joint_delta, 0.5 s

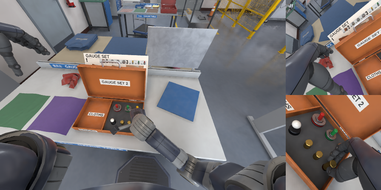R joints -26 14 -35 115 -17 -98 37, 330 70 63, 0 0 -100, 95 32 0, 12, tips 14 33 124, 24 59 125, 6 61 125, -10 43 56, -22 42 51. L joints 89 99 -38 98 99 -103 15, 368 400 413, 0 0 -100, -100 0 0, 96, tips 15 12 123, 21 -106 124, 4 -106 125, -13 -107 122, -28 -104 102. Torso joints 552. Base. Head 5 52. Camera 107 9 606, 61 5 -79, 9 -100 0

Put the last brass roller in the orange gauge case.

R507479500505494525498488t501511497i499495498m500495498r500500500l500500500
